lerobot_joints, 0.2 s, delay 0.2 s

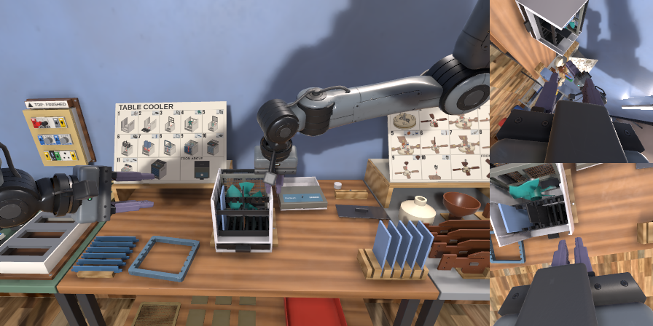R joints 14 18 -61 95 -13 -88 109, 368 -53 243, 28 -19 -94, -58 -82 -1, 15. L joints 16 54 -45 77 -49 41 114, 404 246 323, 14 -92 -35, 33 -29 90, 44. Torso joints 772. Base. Camera -100 330 608, 76 -48 -44, -55 -83 -3
{"right_j1.pos": 13.7, "right_j2.pos": 17.6, "right_j3.pos": -61.3, "right_j4.pos": 95.0, "right_j5.pos": -13.0, "right_j6.pos": -87.9, "right_j7.pos": 108.8, "right_grip.pos": 16, "left_j1.pos": 15.9, "left_j2.pos": 54.2, "left_j3.pos": -44.7, "left_j4.pos": 77.0, "left_j5.pos": -49.4, "left_j6.pos": 41.0, "left_j7.pos": 114.0, "left_grip.pos": 47, "t1.pos": 771.9, "forward.pos": 0.0, "left.pos": 0.0, "turn_left.pos": 0.0}

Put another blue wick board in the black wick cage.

{"right_j1.pos": 8.7, "right_j2.pos": 32.2, "right_j3.pos": -68.0, "right_j4.pos": 109.7, "right_j5.pos": -9.4, "right_j6.pos": -87.7, "right_j7.pos": 114.1, "right_grip.pos": 16, "left_j1.pos": 15.9, "left_j2.pos": 54.2, "left_j3.pos": -44.6, "left_j4.pos": 77.1, "left_j5.pos": -49.4, "left_j6.pos": 41.0, "left_j7.pos": 114.0, "left_grip.pos": 47, "t1.pos": 772.0, "forward.pos": 0.1, "left.pos": 0.0, "turn_left.pos": 0.0}
